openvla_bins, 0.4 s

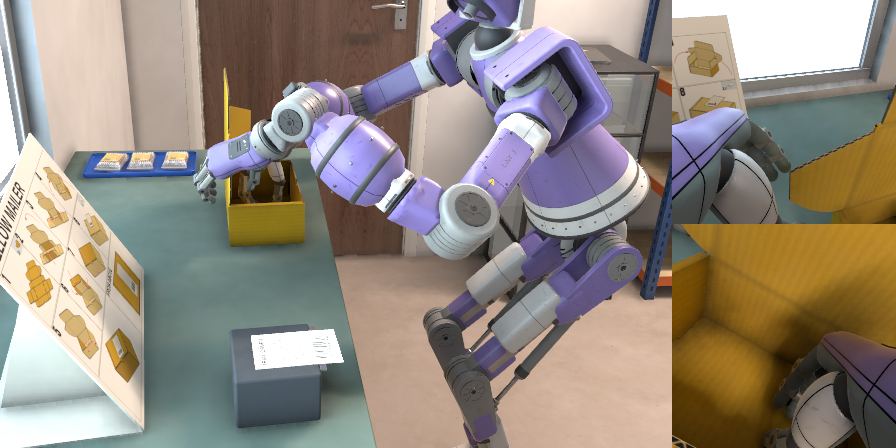R -145 -38 1544, 8 94 32, -99 13 -12, 20, tips 15 29 125, 21 65 125, 4 62 124, -12 65 121. L -179 -67 1292, -11 54 84, 99 -5 16, 49, tips 15 -15 124, 21 -79 125, 4 -79 125, -13 -80 122. Base. Camera 1480, 2 -90 -44

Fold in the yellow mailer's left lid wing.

128 128 128 128 128 128 75 128 128 128 129 127 127 127 130 128 128 128 128 155 120 151 124 126 132 132 128 128 128 128 128 128 128 128 128 128 128 128 128 128 128
